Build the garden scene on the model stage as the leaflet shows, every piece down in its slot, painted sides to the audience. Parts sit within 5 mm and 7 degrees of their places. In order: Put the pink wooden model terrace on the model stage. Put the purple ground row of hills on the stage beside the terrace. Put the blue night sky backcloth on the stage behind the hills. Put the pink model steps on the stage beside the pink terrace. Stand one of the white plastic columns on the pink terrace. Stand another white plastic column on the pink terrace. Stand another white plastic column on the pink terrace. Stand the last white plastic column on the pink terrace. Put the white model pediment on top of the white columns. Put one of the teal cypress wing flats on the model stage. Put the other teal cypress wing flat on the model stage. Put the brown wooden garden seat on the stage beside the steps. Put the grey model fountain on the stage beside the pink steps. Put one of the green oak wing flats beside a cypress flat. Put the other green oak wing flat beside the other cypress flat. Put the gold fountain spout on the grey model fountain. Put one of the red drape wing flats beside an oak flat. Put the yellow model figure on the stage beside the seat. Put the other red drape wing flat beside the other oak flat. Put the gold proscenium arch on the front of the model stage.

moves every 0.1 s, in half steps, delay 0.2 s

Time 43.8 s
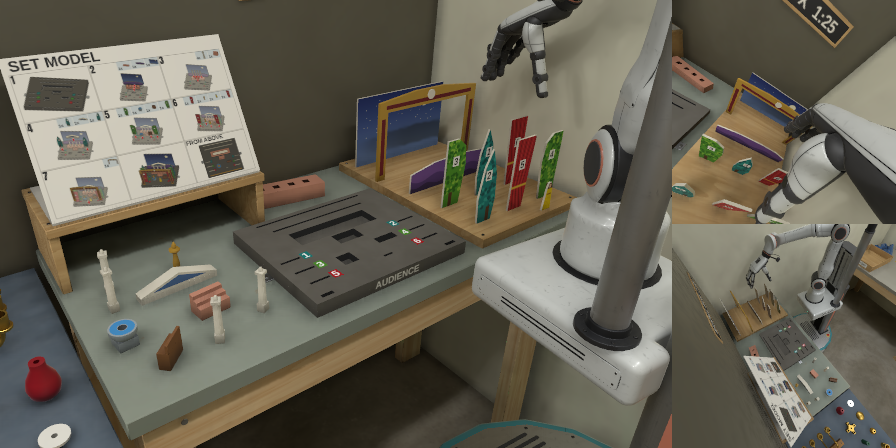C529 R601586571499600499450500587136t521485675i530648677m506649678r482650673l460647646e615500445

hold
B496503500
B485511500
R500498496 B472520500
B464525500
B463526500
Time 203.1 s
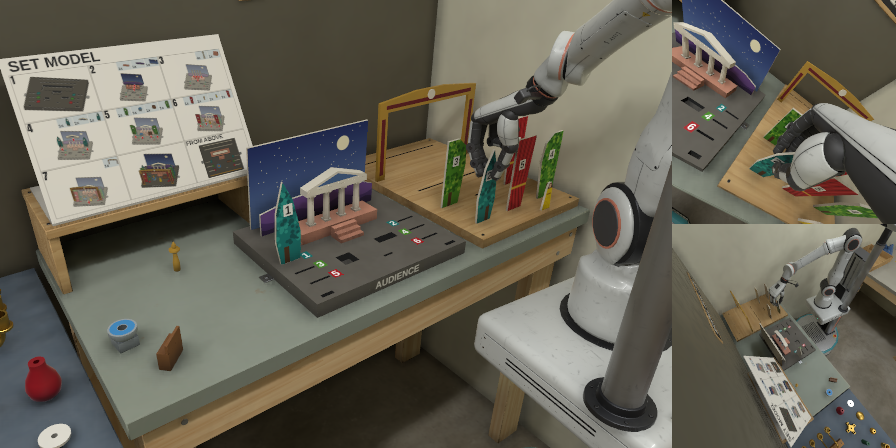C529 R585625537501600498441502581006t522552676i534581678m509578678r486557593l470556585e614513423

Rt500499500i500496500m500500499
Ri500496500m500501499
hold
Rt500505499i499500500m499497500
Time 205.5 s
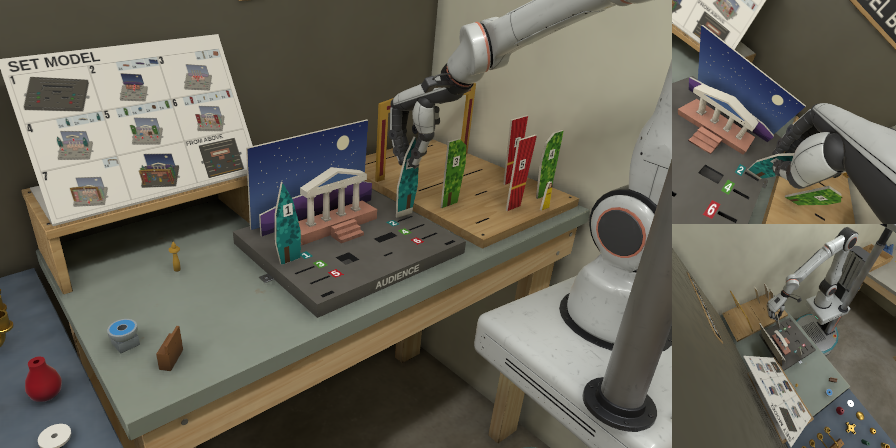C529 R541617535498600503441497581000t521554676i533576677m510575678r486561579l469560572e616513429

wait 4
R502500499
R502502499499496498500
R501504497501494497500
R501506497501496497500
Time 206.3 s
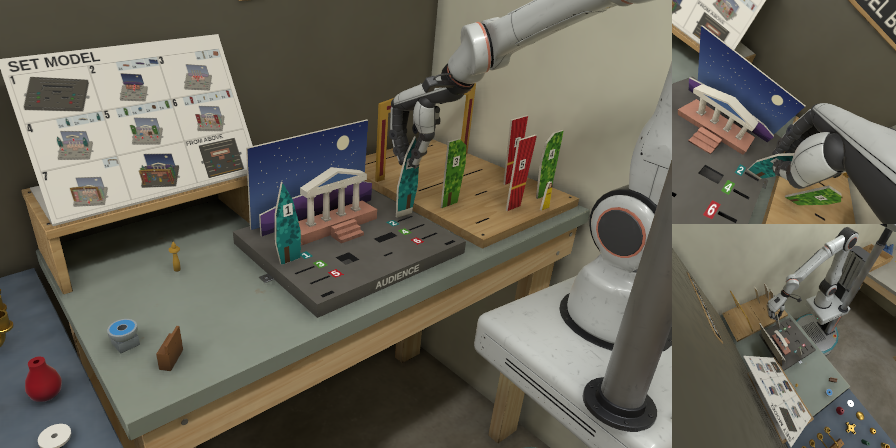C529 R541617535498600503441497581000t521554676i533576677m510575678r486561579l469560572e616513430

R503504496500496500500
R502502499500498500500i499494498m498491495
R503502501
R502504499
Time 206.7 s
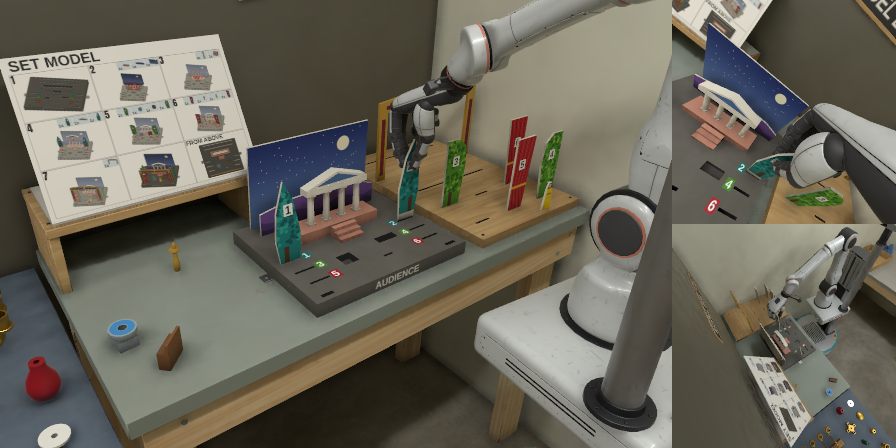C529 R542619534499600503438497578000t521554676i533576677m510575678r486561579l469560572e616513430

hold
R500502500
R500504500
R502504499
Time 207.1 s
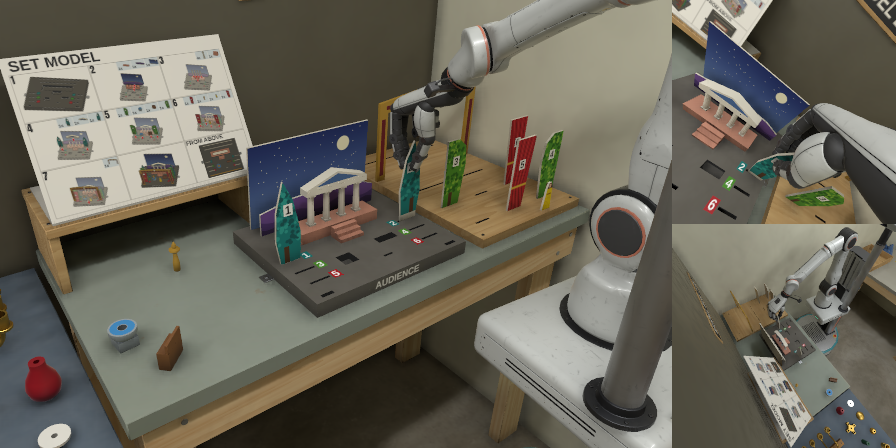C529 R542619534500600503438497579000t521554676i533576678m508575677r486561579l469560572e616513430

R502508499
R503512501
R501516502497500499500
R502500499500500500500
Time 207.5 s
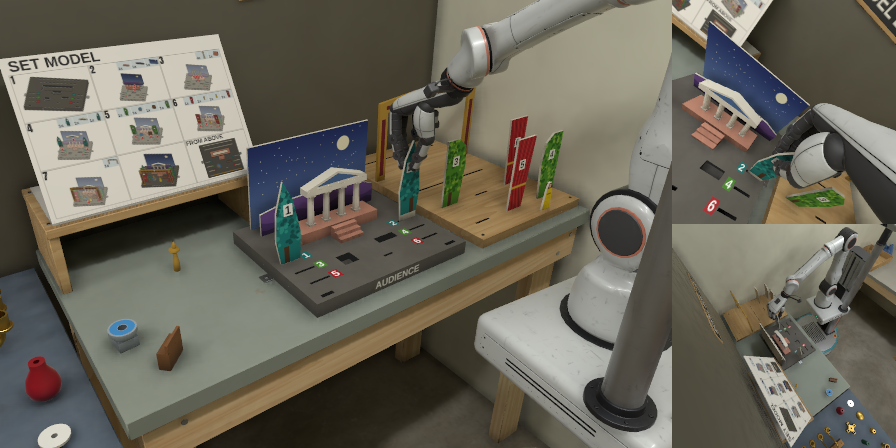C529 R541620535499600503438497578000t521555676i533577678m508574677r486561579l469560572e616512431

hold
R502500499
hold
hold
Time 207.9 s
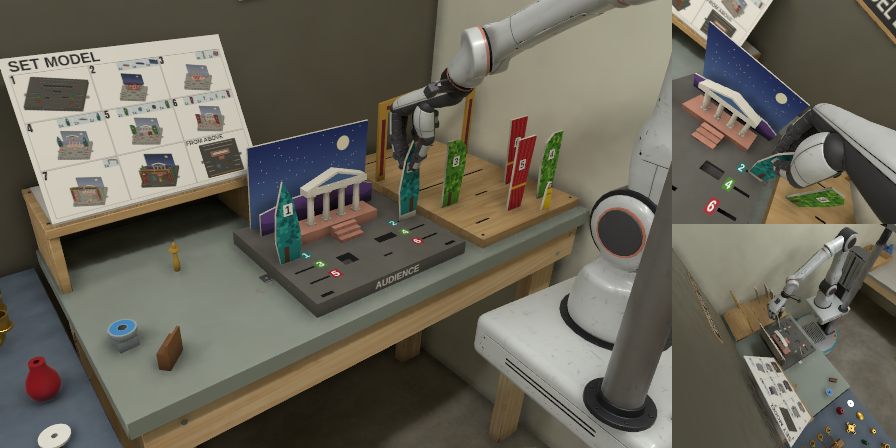C529 R541619535499600503438497578000t521554676i533577678m508574677r486561579l469560572e616513430

R502494499498498501500t500514495m500492496
R502490499497496504500
R501490502497496504500
R502496504497494504500
R502498504497496504500
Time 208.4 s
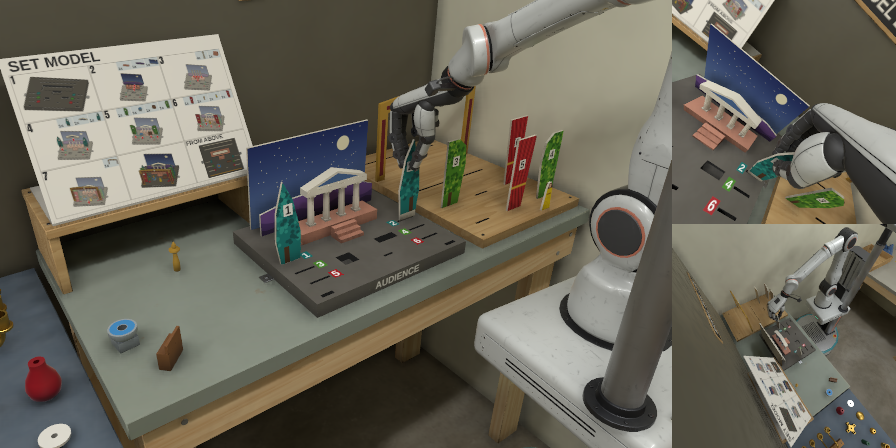C529 R541618535498600502437497577000t521554676i533576678m509574677r486561579l469560572e616513430

hold
hold
hold
hold
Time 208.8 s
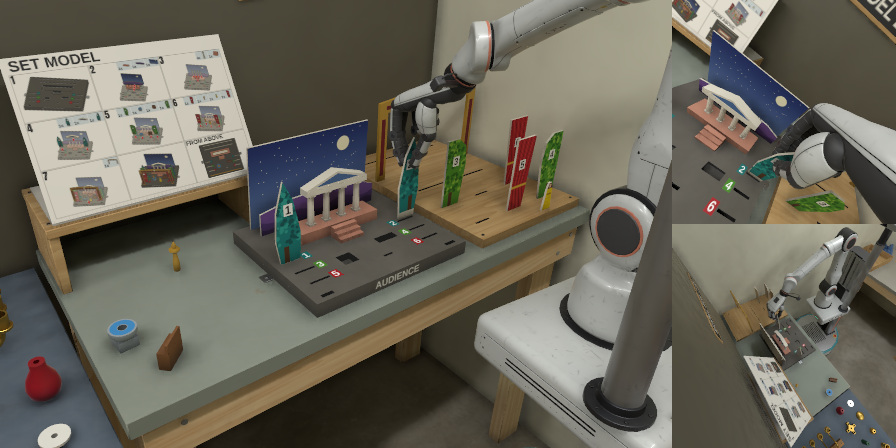C529 R541618535496600501435497576000t521554676i533576678m509574677r486561579l469560572e615513431

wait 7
R501500497t501516495m499493497
R501504497
R502506499
R500504500
R500502500
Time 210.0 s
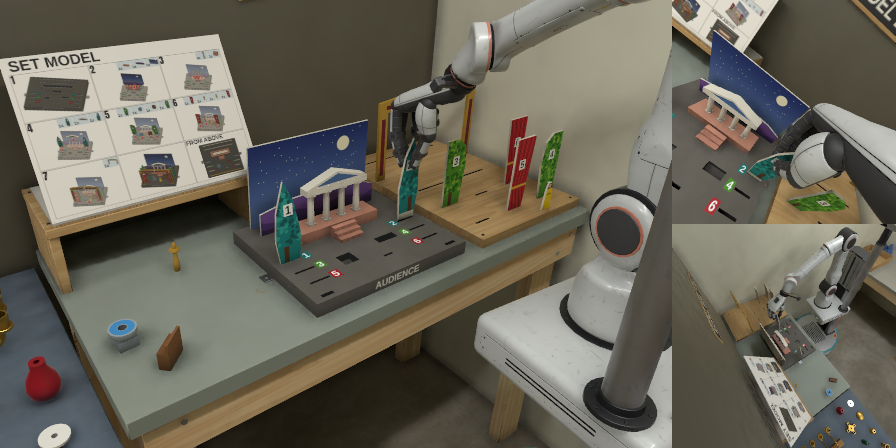C529 R541619535496600501435497576000t521554676i533576678m508575678r486561579l469560572e615513431

R502502499
R502502499
R502504499
R502506499
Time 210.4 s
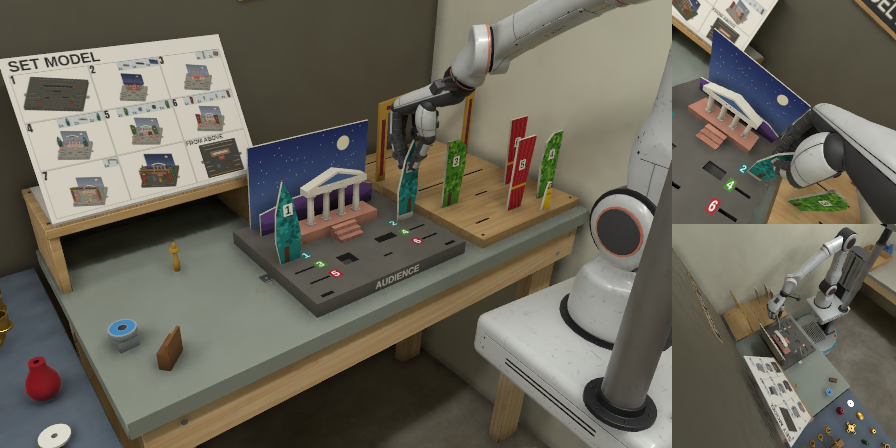C529 R541619535496600501435497576000t521555676i533576678m508575678r486561579l469560572e615512431

R502510499
R501514497
R500500500500500500500
hold
R500500500
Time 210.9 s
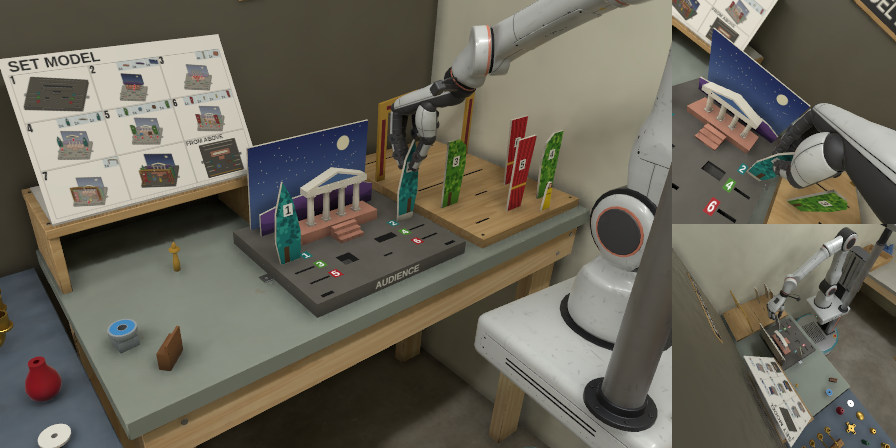C529 R541620535496600501435496576000t521555676i533576678m508575678r486561579l469560572e615512431

hold
R502500499
hold
R502496499
R502490499
R501490497502502499500
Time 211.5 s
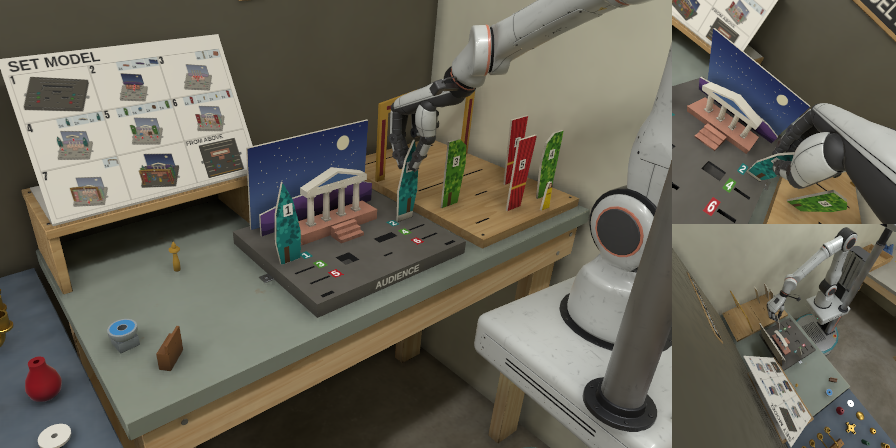C529 R541619535496600501435497576000t521555676i533577678m508575678r486561579l469560572e615513431

R500492496504502498500
R498496496504500498500
hold
hold
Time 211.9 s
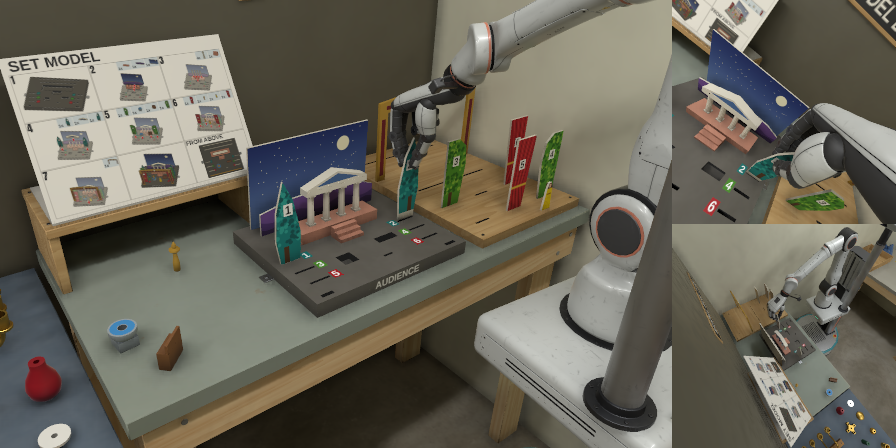C529 R541618534497600503436496576000t521555676i533577678m508575678r486561579l469560572e616513430

hold
hold
R503498501
R504498500
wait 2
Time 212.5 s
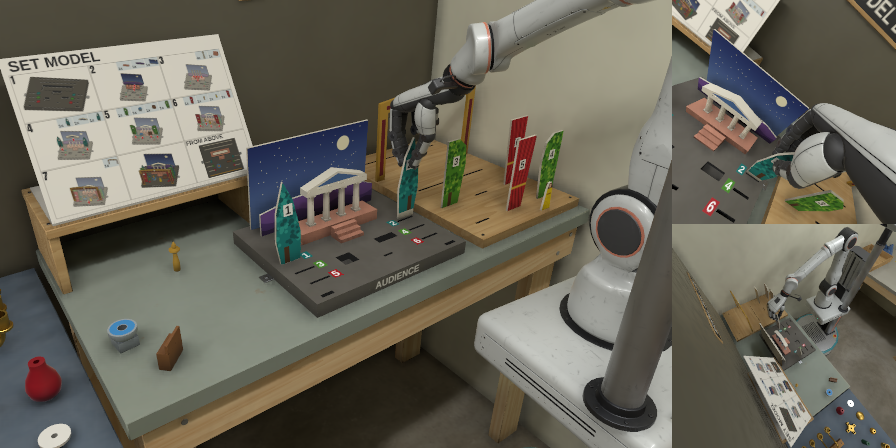C529 R541618535497600503435496576000t521555676i533577678m508575678r486561579l469560572e616513430

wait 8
R500502500
R500506500500502500500
R501506502
R503504501
R503502501
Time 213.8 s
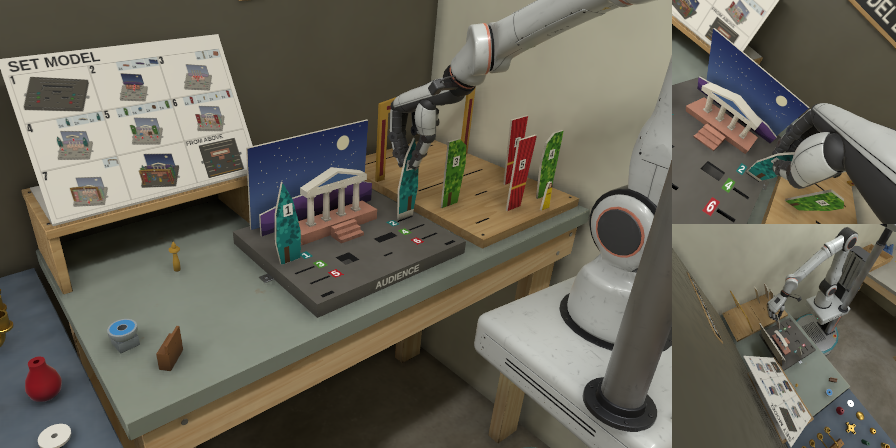C529 R541619535497600503436496577000t521555676i533577678m508575678r486561579l469560572e616513430

R502502499
R502502499
R502504499
R502506499
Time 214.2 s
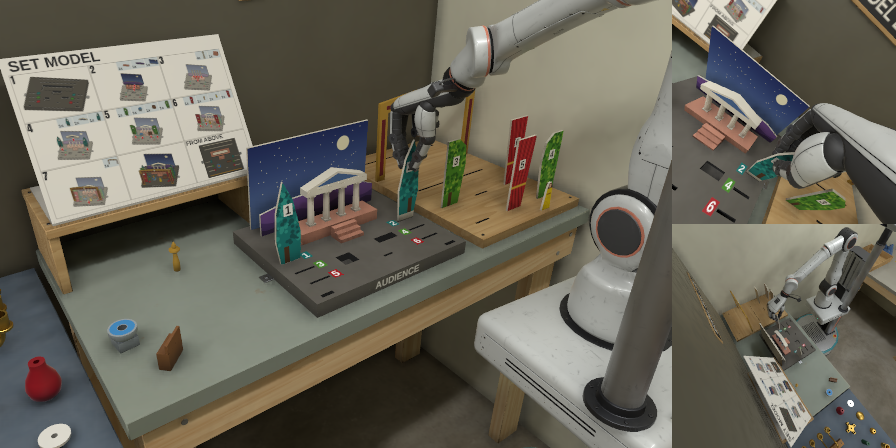C529 R541619535497600503436496577000t521555676i533577678m508575678r486561579l469560572e616513431

R502508499
R502508499
R500508500
R500510500
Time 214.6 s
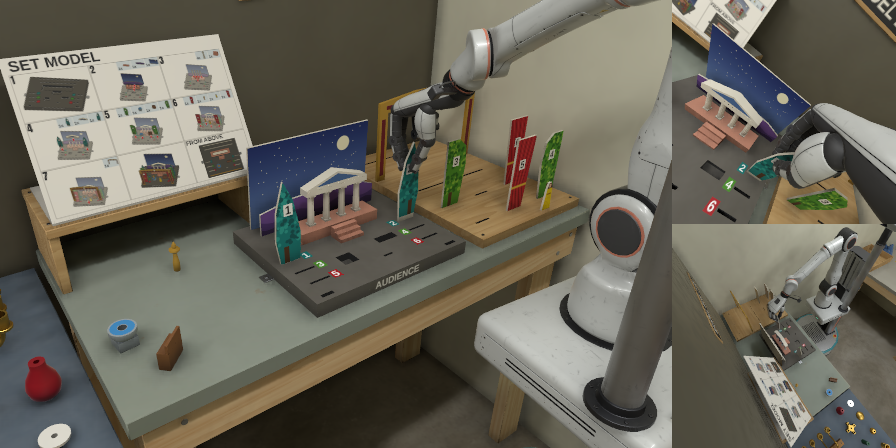C529 R541621535497600503436496577000t521555676i533577678m508575678r486561579l469560572e615513431

R502510499
R502506499
hold
hold
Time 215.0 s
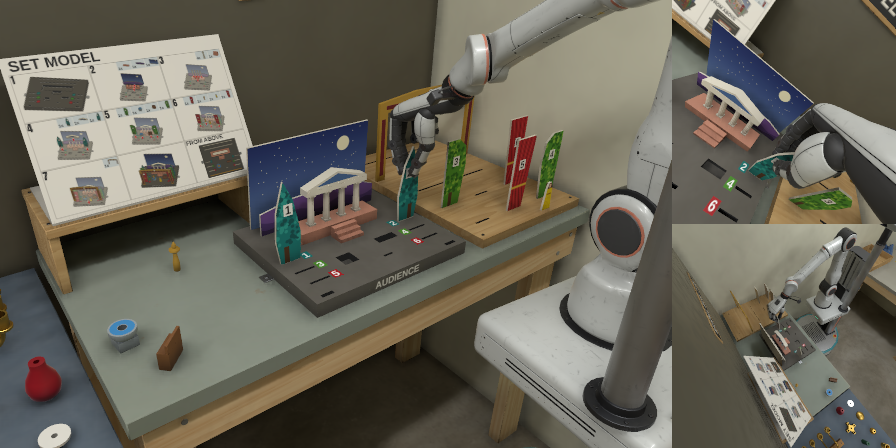C529 R541623535497600503436496577000t521555676i533577678m508575678r486561579l469560572e615512432

hold
Rt501508498i499496499m500496499
Rt500501500i500499500m500499500
Rt500499500i500501500m500501500
Rt500499500i500502500m500502500
Rt500498499i500503499m500503499
Rt500498500i500503500m500503500
Rt500492500i500508500m500510500r500498505l501497503
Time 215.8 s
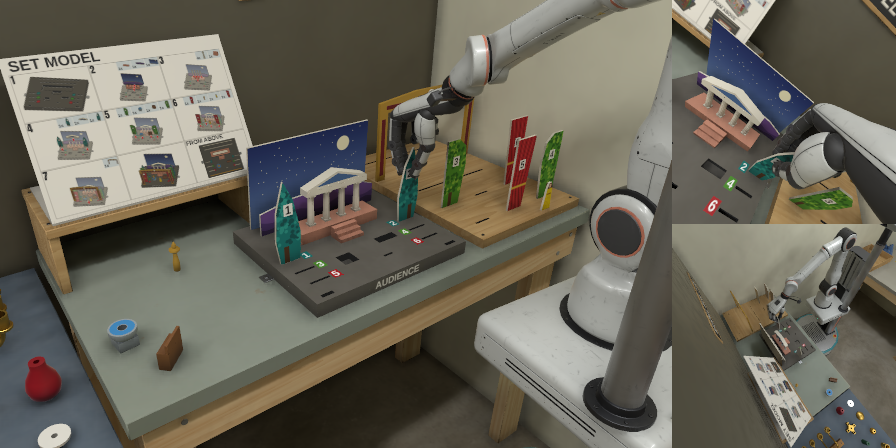C529 R541623535497600503436496577005t521552676i533579678m509577678r486561579l469560572e615512432

Rt500487500i500513500m500515500l500498504
Ri500512500m500514500r500497509l501497508
Ri500508500r500499506l500499505
Rr499500505
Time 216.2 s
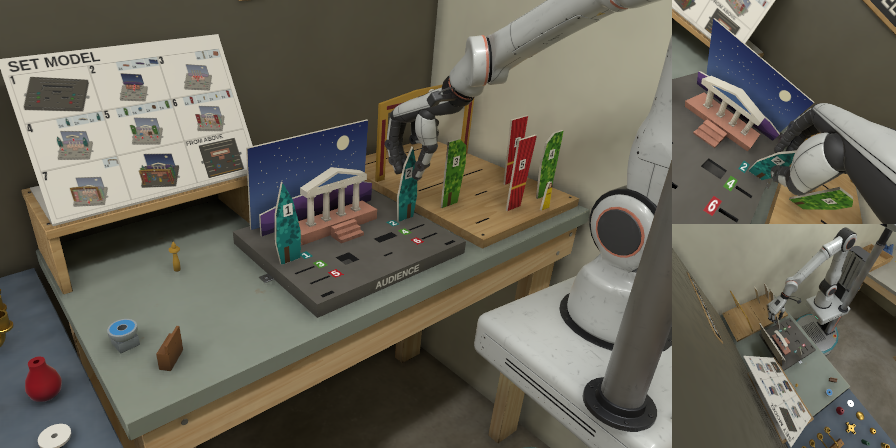C529 R541623535497600503436496577030t521540676i533591678m509592678r486559585l469557577e615512432

Rr500500503l501500502
Rr500500503l501500502
Rr500500503l501500502
Rr500499502l500500503
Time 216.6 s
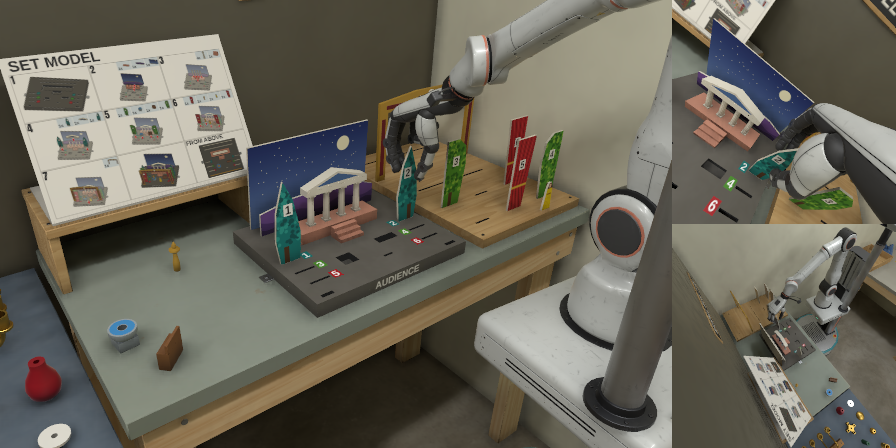C529 R541623535497600503436496577035t521538676i533595678m509595678r486558592l470556582e615512432

R502498499
R502484499r500499501
R502460499
R499428498
R496400497
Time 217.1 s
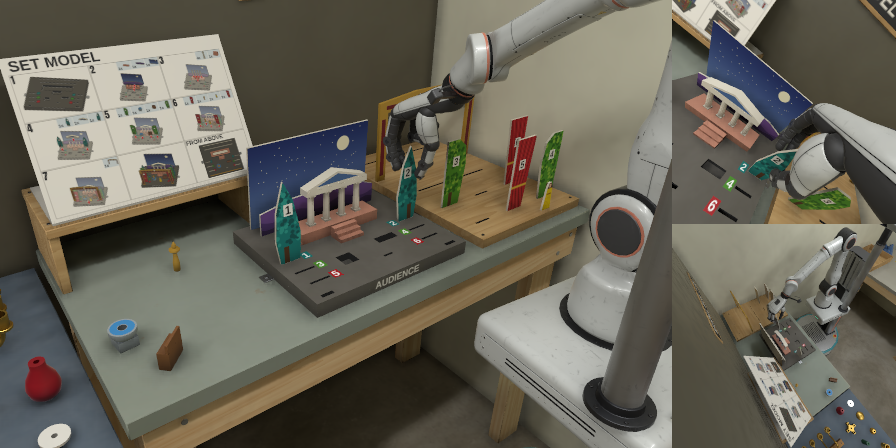C529 R541619535497600503436496577035t521538676i533595678m509595678r486557594l469556585e616513430

R478404478501494497500
R450438445501488497500
R426478421501484497500
R416500410501482497500
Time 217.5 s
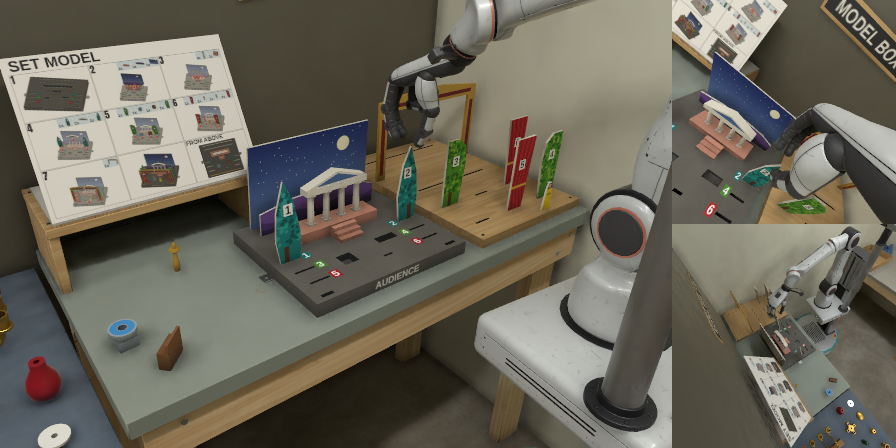C529 R536602529498600504433496574035t521538676i533595678m509595678r486557594l469556585e621513424

R412508406501482497500
R414512405500482500500
R415512406500482500500
R415512406500480500500
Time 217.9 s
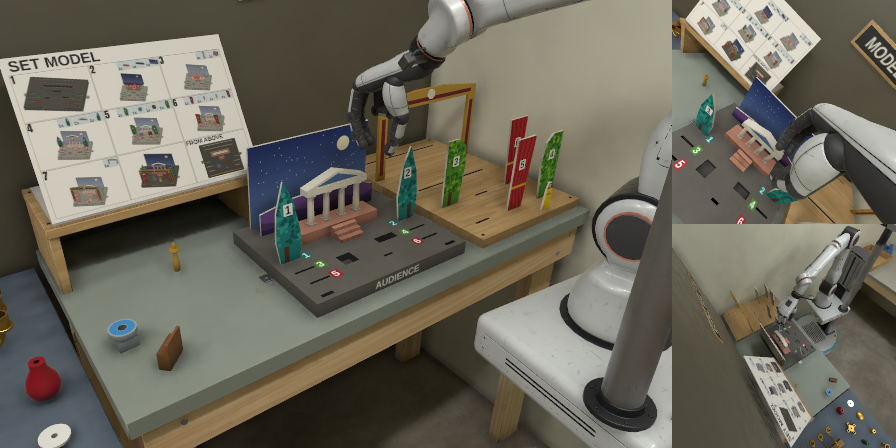C529 R517602510500600506424496565035t521538676i533595678m509595678r486557594l469556585e623513426

R414512405500480500500
R414514405500482500500
R415512406498482501500
R415512406497480499500
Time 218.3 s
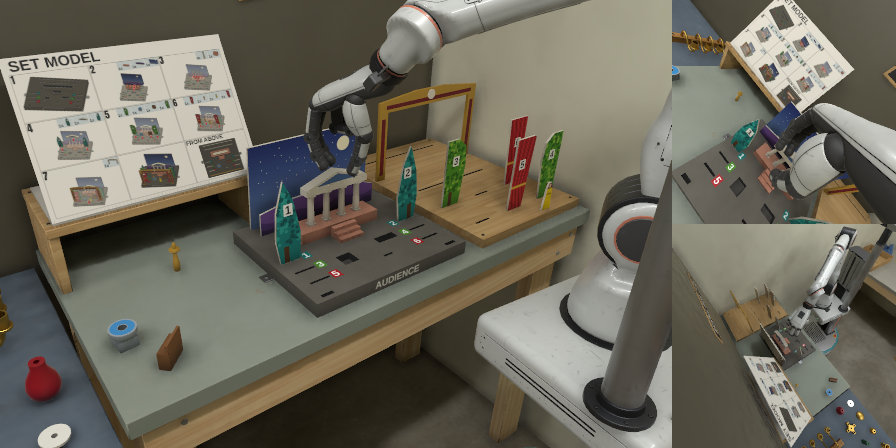C529 R499605491502600509416497554035t521538676i533595678m509595678r486557594l469556585e619513431

R416512404499480498500
R416514406500482500500
R416512404500482500500
R417512407500482500500
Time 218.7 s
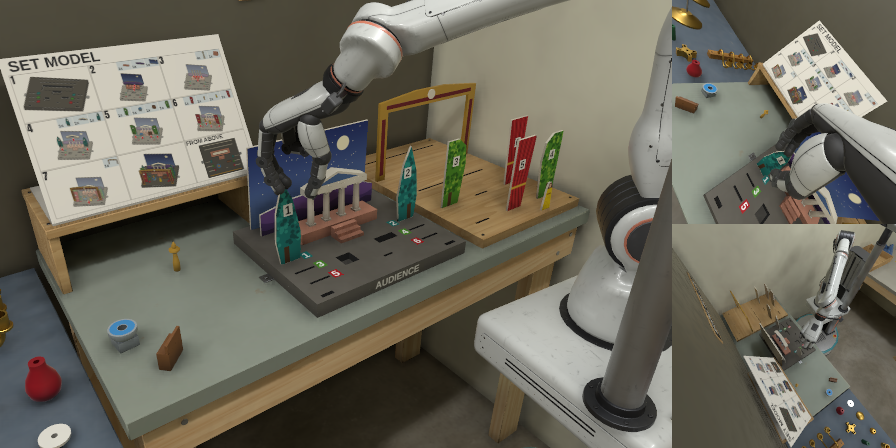C529 R480607471503599510409498542035t521538676i533595678m509595678r486557594l469556585e607513435

R415512406500480500500
R416512408500480500500
R418512409500482500500
R417512407501482502500
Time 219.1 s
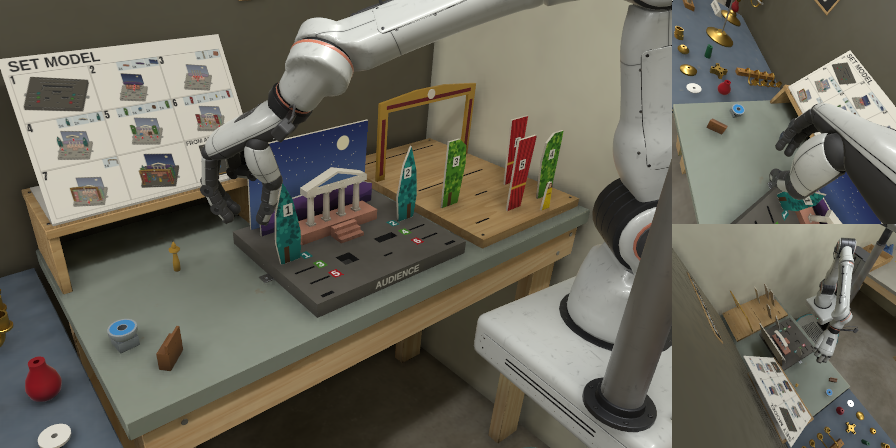C529 R461610452503599512404500530035t521538676i533595678m509595678r486557594l469556585e591516435

R418520409501482502500
R423534414500484500500
R437560429498486501500
R457588450498490501500
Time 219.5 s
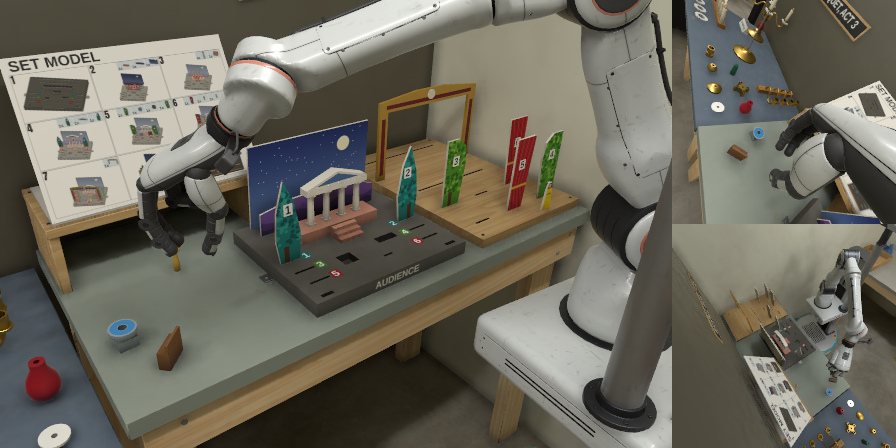C529 R443614432504599514402501518035t521538676i533595678m509595678r486557594l469556585e573522431

R478596473499494503500
R493580490
R501550497497498504500
R503524501
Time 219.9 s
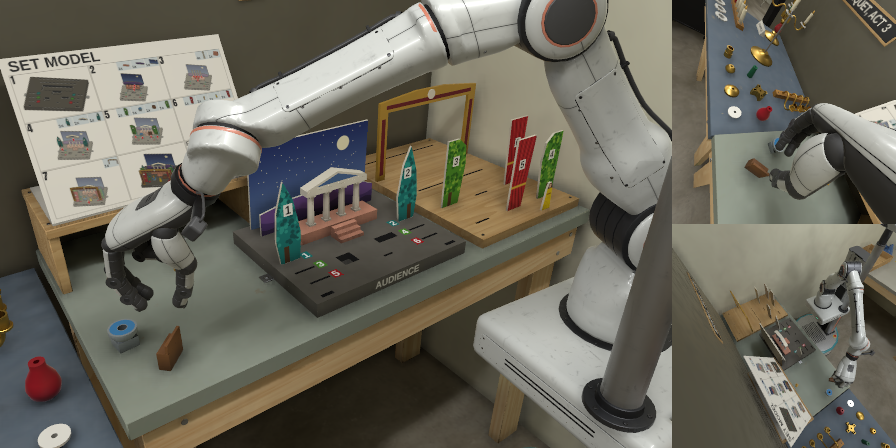C529 R436633426503599514401501513035t521538676i533595678m509595678r486557594l469556585e563529428

hold
hold
hold
hold
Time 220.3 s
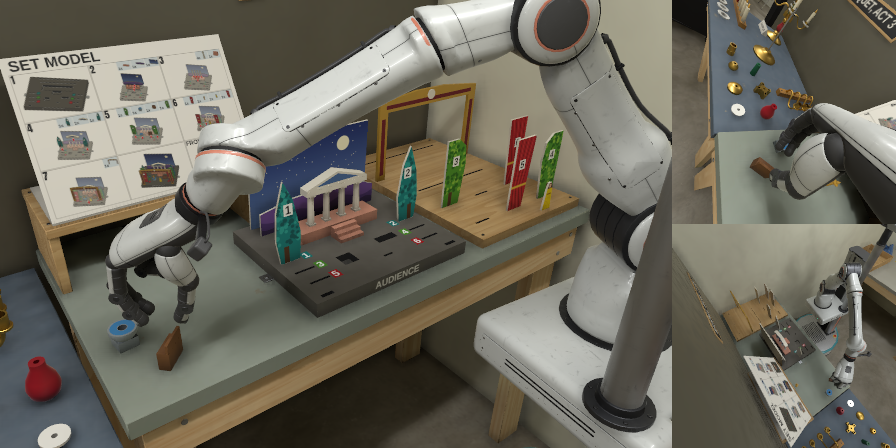C529 R436636425502599513401501512035t521538676i533595678m509595678r486557594l469556585e562529428

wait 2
R502520504
R503544505501502502500
R503562505
R503558501
R503548501
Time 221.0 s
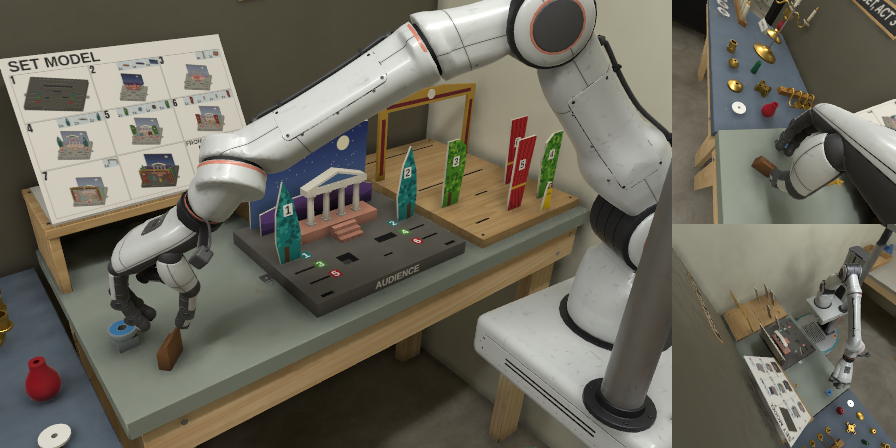C529 R436642426502599514401500513035t521538676i533595678m509595678r486557594l469556585e559531428

R502534499
R502516499
R502502499
hold
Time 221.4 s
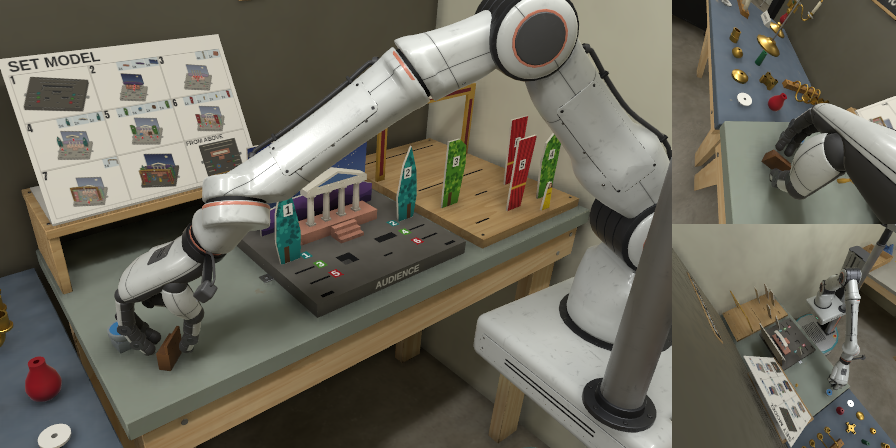C529 R436652426502599514401500513035t521538676i533595678m509595678r486557594l469556585e556534428

hold
hold
Rt500504500i500496500m500495500
hold
Ri500496500m500495500
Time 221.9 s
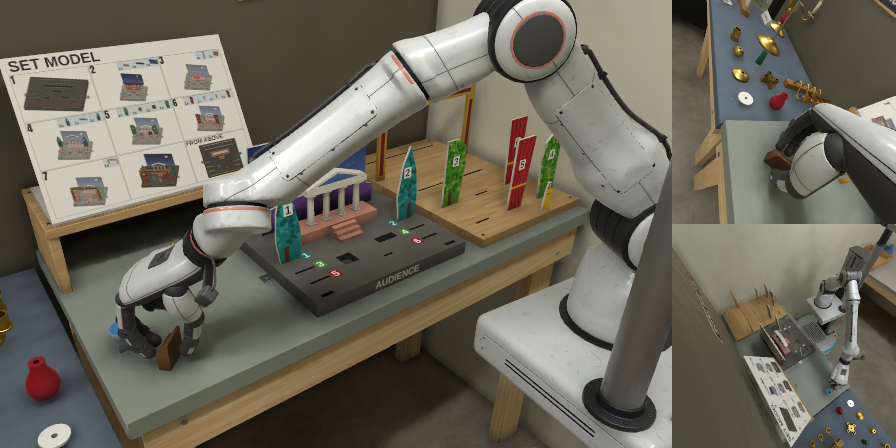C529 R436652426502599514401500513033t521539676i533594678m509594678r486557594l469556585e556534428

Rt500503500i500496500m500495500
Ri500496500m500495500
Rt500503500i500496500m500495500
Rt500503500i500496500m500495500
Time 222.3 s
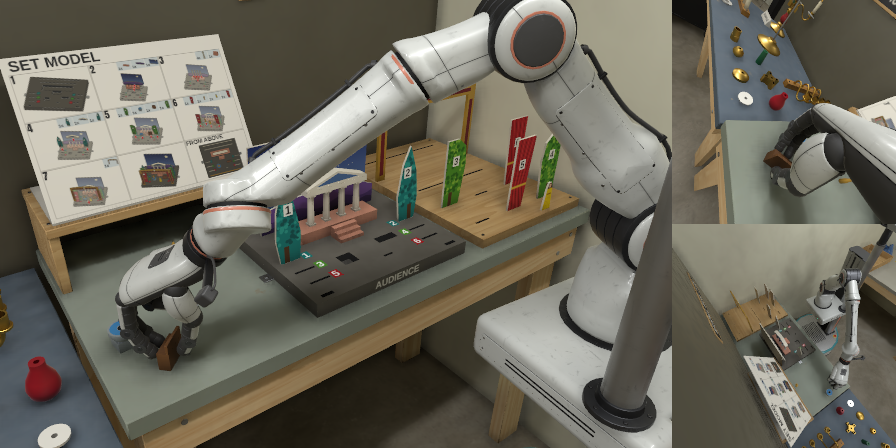C529 R436652426502599514401500513022t522544676i533588678m509587678r486557594l469556585e556534428

Rt500503500i500496500m500495500
Rt500499500i500496500m500499499
Rt500503499i500499499m500498498
Rt501511497i499497499m500495498r500501497l501500497
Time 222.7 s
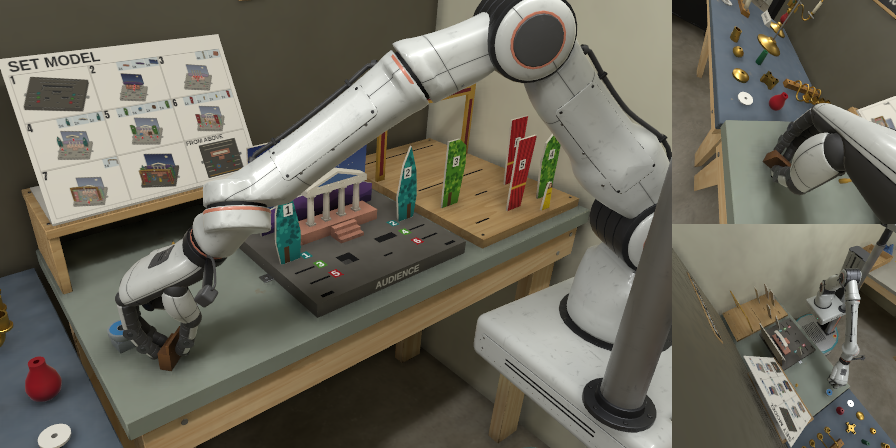C529 R436652426502599514401500513018t522544677i533584678m509583678r486557594l469556585e556534428

Rt501519495i499495498m500492497r500500496l501501496
R504480503t501518495i499493498r500500496
R504450504500504500500t501517495i499491497m499491496r500500496l501501496
R515424512500516500500r500500496
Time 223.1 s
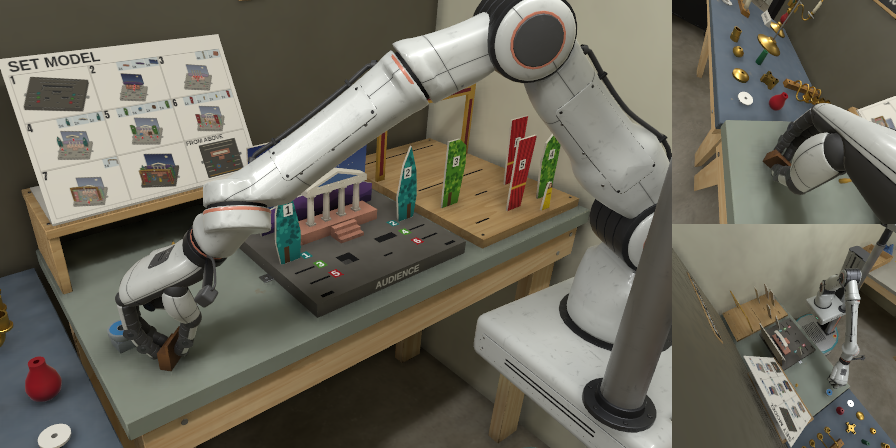C529 R436651426502599514401500513015t522547676i533585678m509582678r486557590l470557581e557533428

R531416527499534498500r500501496l501501497
R547432539499550498500r500501496l500501497
R555460546500560500500
R558484549502564499500r499501496l500501497
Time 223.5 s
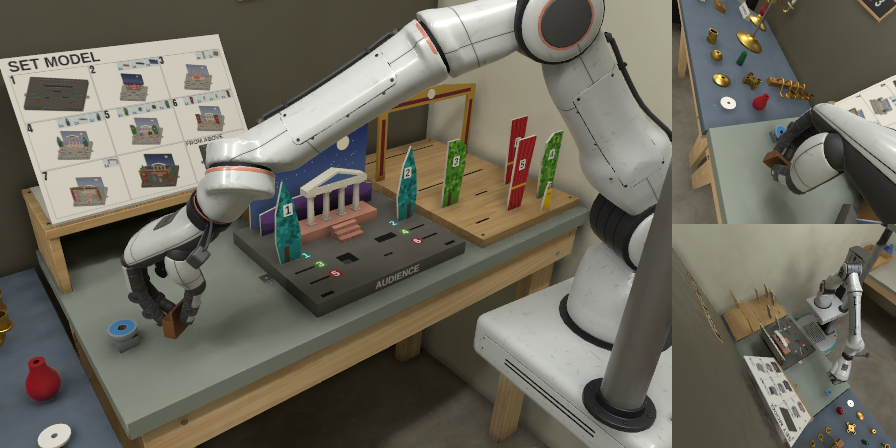C529 R442635432504599512407500536015t522547676i534584678m508582678r486558585l470558577e565527428

R557490552503564496500
R557490550503562496500r499501497l500501497
R557488552501562497500
R560490553501564497500r500502498
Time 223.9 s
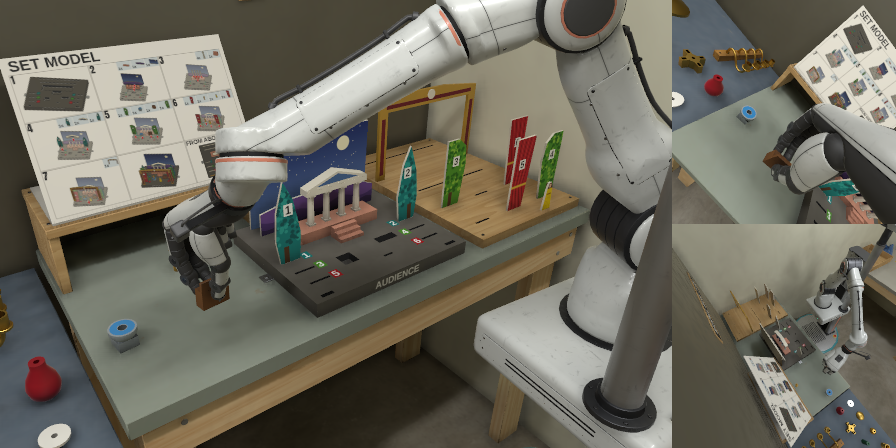C529 R454632442509599508433500574015t522547676i534584678m508582678r486559581l469559574e568525428

R560490553503564496500
R557490552502564495500
R557490552500564496500
R560492553501564497500
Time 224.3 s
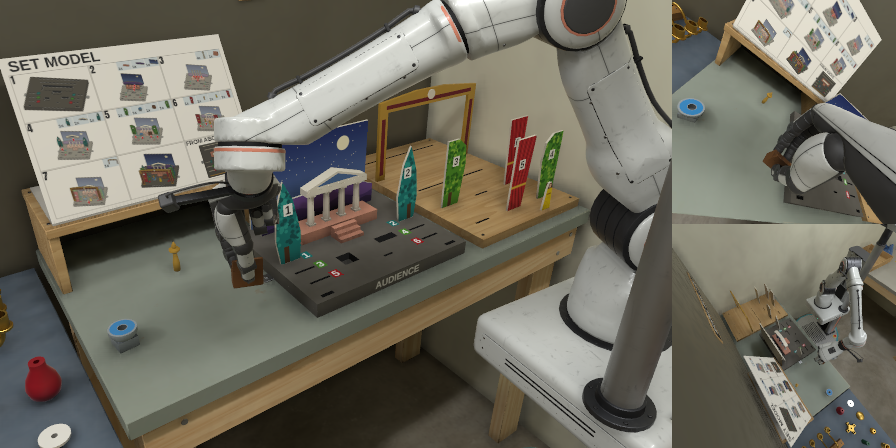C529 R467630452512599503475500597015t522547676i534584678m508582678r486560580l469560572e568525429

R560490553501564497500
R560488553500564496500
R560490553500564496500
R563490553501564497500
